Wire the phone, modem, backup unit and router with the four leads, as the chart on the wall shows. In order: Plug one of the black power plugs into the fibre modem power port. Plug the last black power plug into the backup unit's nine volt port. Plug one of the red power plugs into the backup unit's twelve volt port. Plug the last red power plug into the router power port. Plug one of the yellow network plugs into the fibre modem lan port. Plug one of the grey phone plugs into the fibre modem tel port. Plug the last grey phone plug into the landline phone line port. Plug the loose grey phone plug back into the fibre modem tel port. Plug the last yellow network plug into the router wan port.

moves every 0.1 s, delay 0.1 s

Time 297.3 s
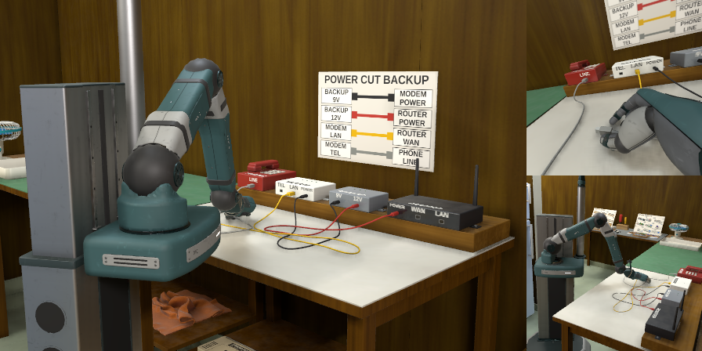C510 R477613699463559572586491551012t516528624i515566626m507543574e464508608

hold
R500501500501500499500t498505500i500494500
hold
R500501500500500500500t498505500i500493500
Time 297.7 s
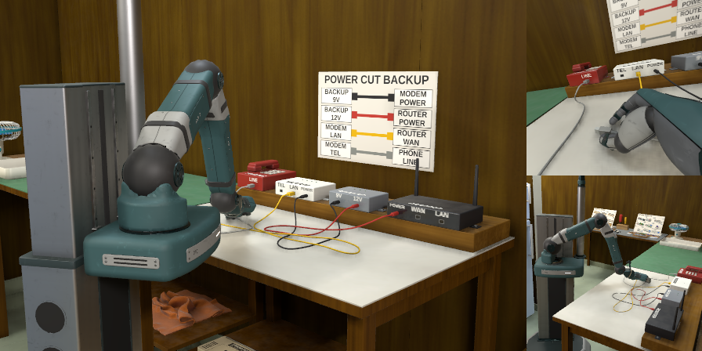C510 R477613699464559573585488551009t517529625i515563626m507543574e464509608

Rt499505500i501493500
Rt498505500i501493500
Rt498505499i501493499
Rt498503499i500495499
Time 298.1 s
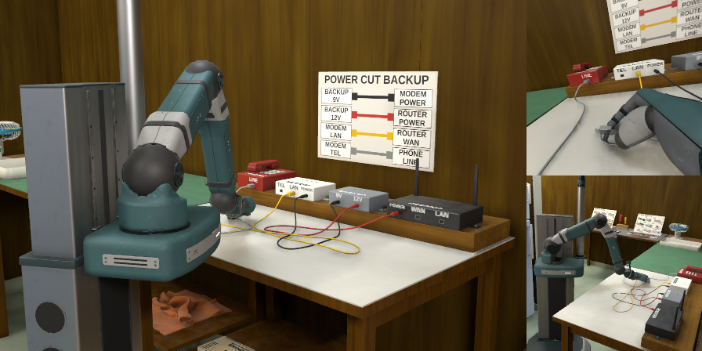C510 R477613699464559573585488551002t517533625i516557627m507543574e464509608

Rt499508497i501492497m500500498
Rt499512496i502488495m500500497
Rt499513496m500500497
Rt499508497i501492497m500500497
Rt499505498i501495498m500500497
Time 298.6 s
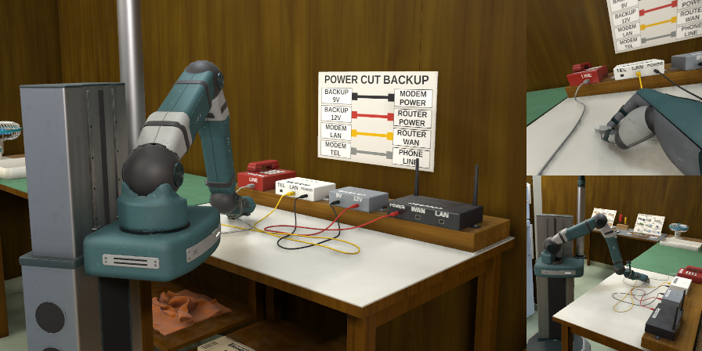C510 R477614699464559573585488551000t517534625i516555626m507543571e464509608

Rm500500497
Rt499506499m500500497
Rm500501498
Rt499507498i501493498
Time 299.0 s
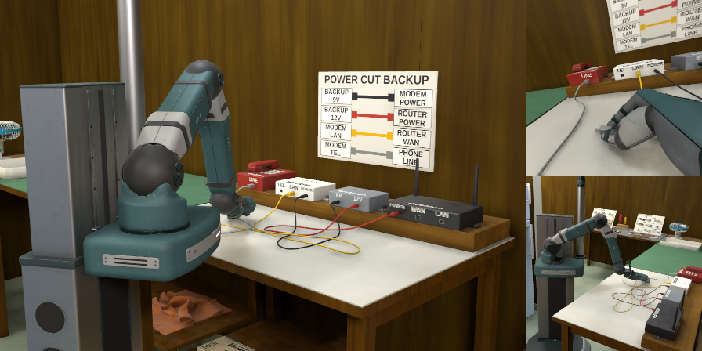C510 R477614699464559573585488551001t517534624i516556626m507543567e464509608

R500498500t499508498m500501498
R500495500i501492498
R500490500m500500498
R500485500
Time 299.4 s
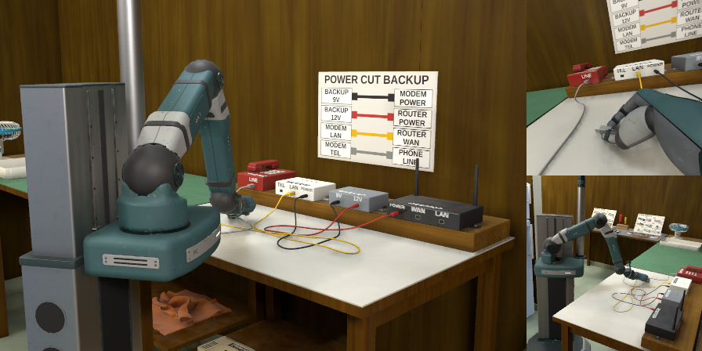C510 R477612699464559573585488551001t516534625i516556626m507545565e463508607

R500477500
R500472500
R500473500
R500479500
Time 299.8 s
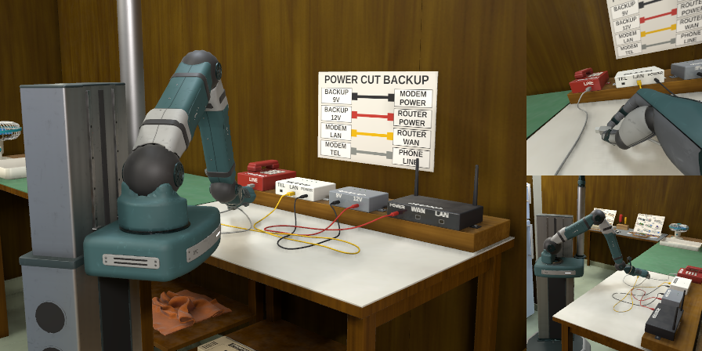C510 R477603699464559573585488551001t516534625i516556626m507544565e462500602

R500489500
Rt501508498m500500499
hold
hold
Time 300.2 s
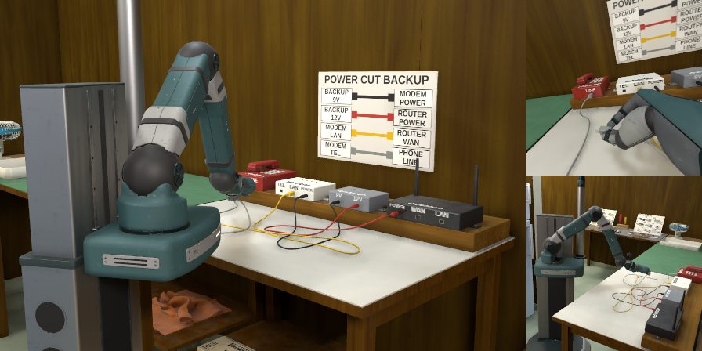C510 R477599699464559573585488551001t516534625i516556626m507545564e462498601

R503500501501503506500
R506500503502506512500
R509501505503510518500
R512502505504512523500
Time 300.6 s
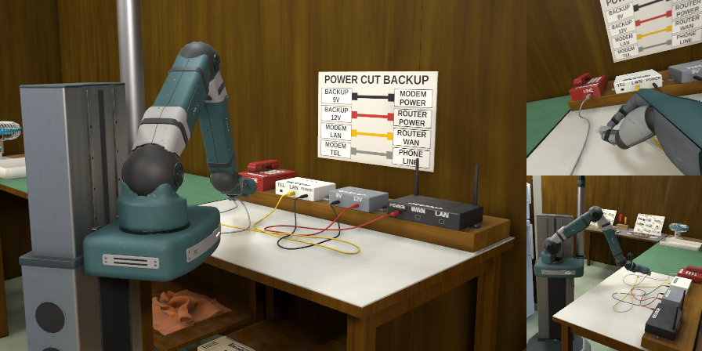C510 R479599700462553576589497546001t516534625i516556626m507545564e463499601

R514502506504514526500t502509497i501492497
R514502507504515528500t502510497i502490496
R514502507505515528500t502512496i502489496
R514502507505516528500t501513496i502487495m500501499
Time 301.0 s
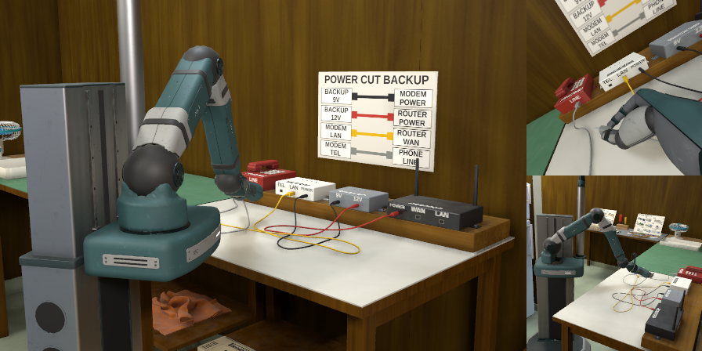C510 R484599704462534586591530529001t517534625i516555626m507545564e464502603

R514502507505516528500t501515495i502486494
R514502507505516529500t502516495i503484494
R514501508505517528500t502516494
R514501508505517528500
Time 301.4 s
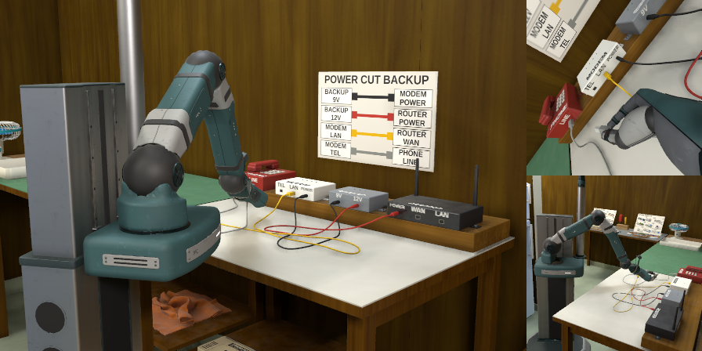C510 R490599707473513595576563513000t517535624i516555626m507546563e465504604

R514502508505517528500
R514502509505517528500
R514502510505517527500
R514502510505517526500
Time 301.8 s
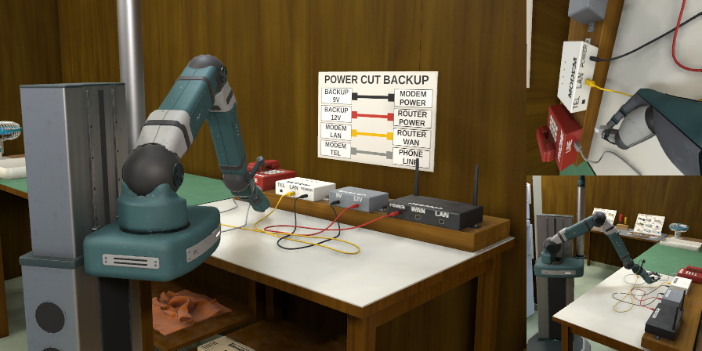C510 R496599711495499600547588503000t517535624i517556626m507546563e466507606

R514504511505516523500
R514504512504513519500
R514506512503510513500
R512507511502507508500t501510497i501488496
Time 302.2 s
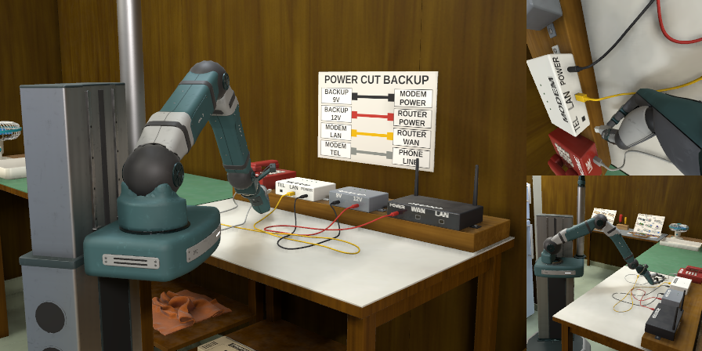C510 R502601716517494598518598503000t517535624i517556626m507546563e468511608

R508505507501504504500t501506498i500492497
hold
R500499499500500500500t499507498i502491497
Rm500499501
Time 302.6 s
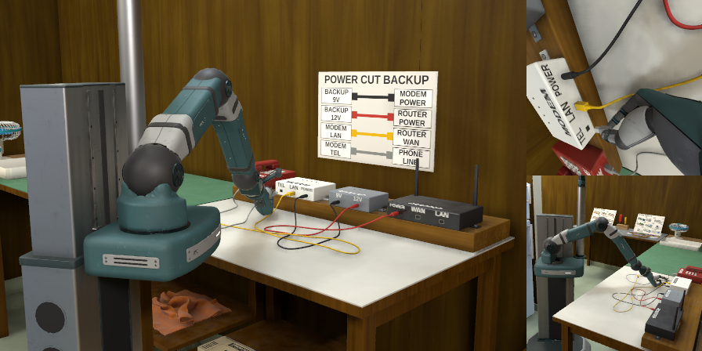C510 R506602719522494597513599503002t517534624i516555626m507545563e468513609

hold
R501500501
R503500504t500509498i501491497
R506500506500501500500m500500499
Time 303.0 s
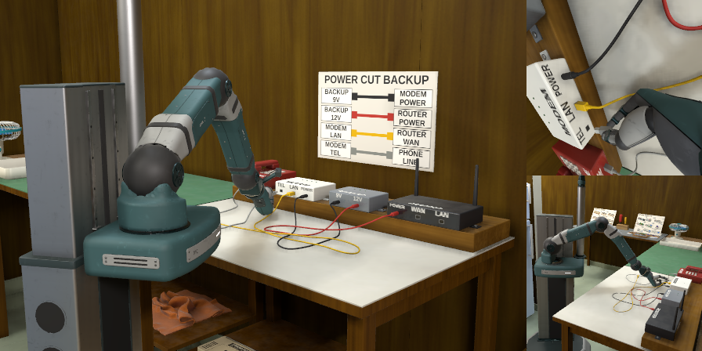C510 R506602719522494597513599503001t516534624i517555626m507545564e469514609

R506500505
R505499504
hold
hold
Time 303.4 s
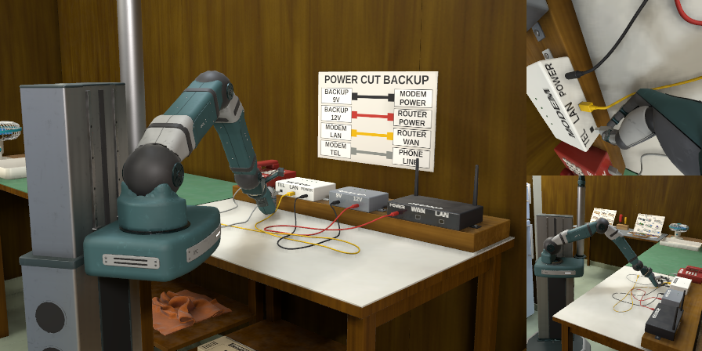C510 R508602721522494597513599503001t515534625i516555626m507545563e469516610

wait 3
R501500500
R502499501
R502499502
R502500502
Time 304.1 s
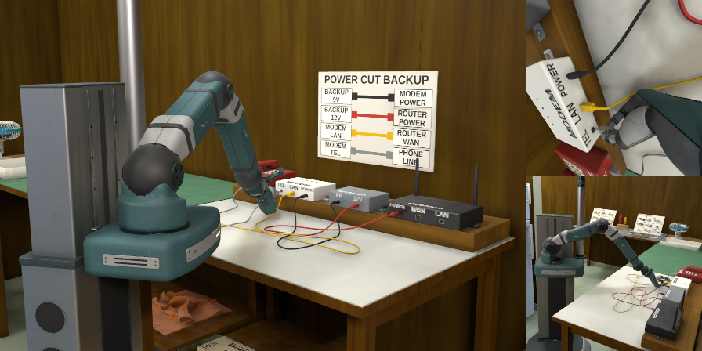C510 R508602721522494597513599503001t515534625i516555626m507545563e470516610

hold
R501500501
hold
hold
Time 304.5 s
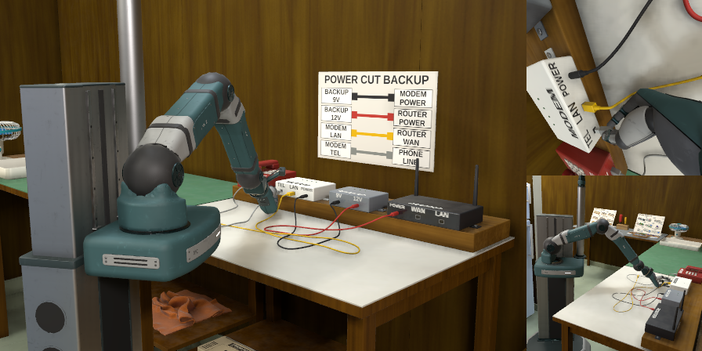C510 R509602722523494597513599503001t515534625i516555626m507545563e470516610

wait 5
R501500499
hold
R501500500500500500500
hold
R501500501
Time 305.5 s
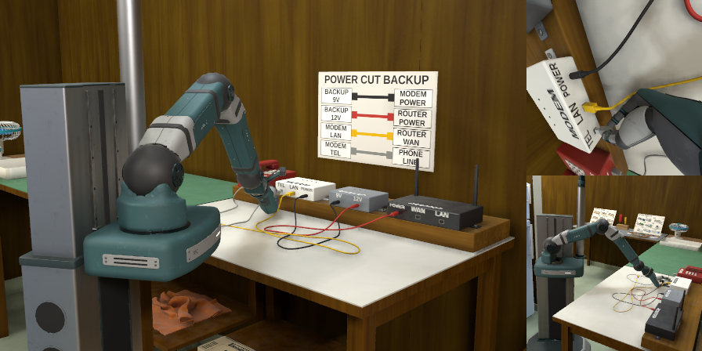C510 R509602722523494597513599503001t515534625i516555626m507545563e470517610

hold
R501500501
R501499501
hold
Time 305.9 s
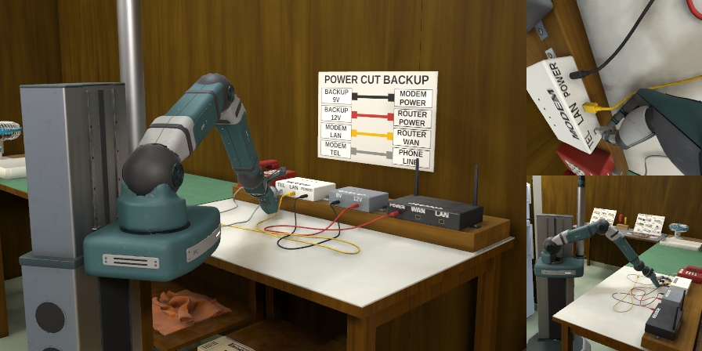C510 R510603722523494597513599503001t515534625i516555626m507545563e470517610

hold
Rt501511497i502488496
Rt501513496i502487495
Rt501515495i502485494
Rt502516494i503483493
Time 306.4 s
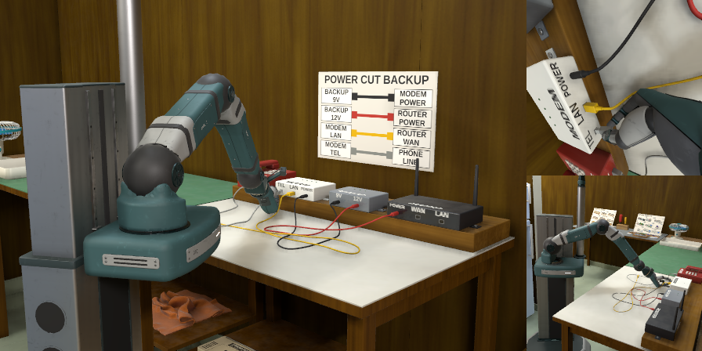C510 R510602722523494597513599503000t515535625i516555626m507545563e470517610

Rt502518494i503482493
Rt502518493i503481492
hold
Rt502516494i503482493m500501500
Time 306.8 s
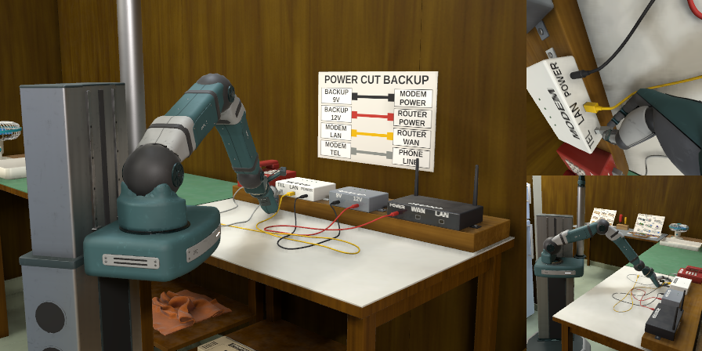C510 R510602722523494597513599503000t515535624i517555626m507545563e470517610

Rt502518494i501480492
Rt502513496i500485494
Rt502508498i501490496
hold
